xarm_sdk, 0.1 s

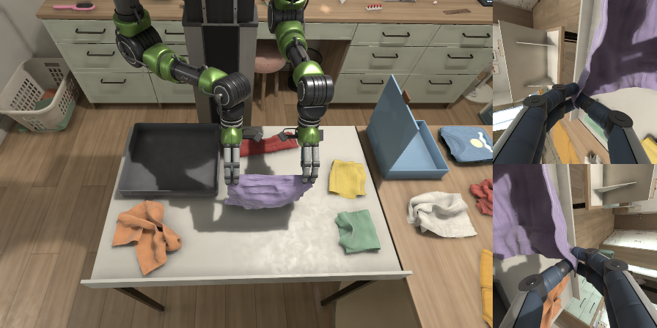R 436 31 205, 83 -1 -56, 56 0 83, 0, tips 0 -4 146, 12 4 148, -12 4 147. L 436 243 204, 83 0 -56, -56 0 -83, 0, tips 0 5 146, 12 -3 148, -12 -3 147. Base. Camera 828 35 868, -55 5 -83, 4 100 3
right.set_servo_cartesian([436.0, 31.3, 204.5, 123.8, 0.3, 89.6])
right.set_gripper_position(0)
right.move_thumb(0.0, -4.5, 146.3)
right.move_index(11.5, 4.0, 147.9)
right.move_middle(-11.5, 4.1, 147.4)
left.set_servo_cartesian([436.0, 243.0, 204.4, -123.9, -0.2, -90.2])
left.set_gripper_position(0)
left.move_thumb(0.0, 5.4, 145.8)
left.move_index(11.5, -3.3, 148.1)
left.move_middle(-11.5, -2.9, 146.9)
base.move(0.0, 0.0, 0.0)

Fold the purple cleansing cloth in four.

right.set_servo_cartesian([462.8, 31.1, 190.8, 125.6, 0.4, 89.6])
right.move_thumb(0.0, 12.9, 137.2)
right.move_index(11.5, -11.6, 140.5)
right.move_middle(-11.5, -10.0, 141.1)
left.set_servo_cartesian([463.0, 242.3, 191.0, -125.7, -0.3, -90.2])
left.move_thumb(0.0, -11.5, 136.9)
left.move_index(11.5, 11.4, 140.7)
left.move_middle(-11.5, 10.6, 141.0)
base.move(0.0, -0.2, 0.0)
